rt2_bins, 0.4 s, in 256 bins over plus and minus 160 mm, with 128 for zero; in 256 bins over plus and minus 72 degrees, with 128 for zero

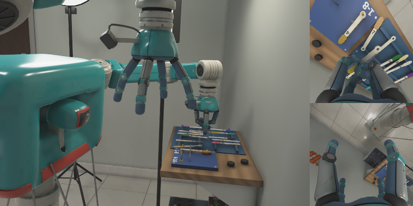R 405 -141 257, 0 0 -100, 0 100 0, 126, tips 0 -73 123, 72 0 123, 0 72 123, -72 0 123. L 463 307 68, 1 1 -100, -99 -14 -1, 0, tips 0 -12 105, 10 0 122, 0 16 78, -10 0 122. Base. Camera 546 -604 355, -28 94 -21, 96 29 3

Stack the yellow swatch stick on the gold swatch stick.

0 128 128 128 128 128 128 0 128 128 128 128 128 128 128 128 128 128 128 128 118 79 128 128 128 128 255 128 128 128 128 128 128 128 128 128 128 128 128 128 128 128
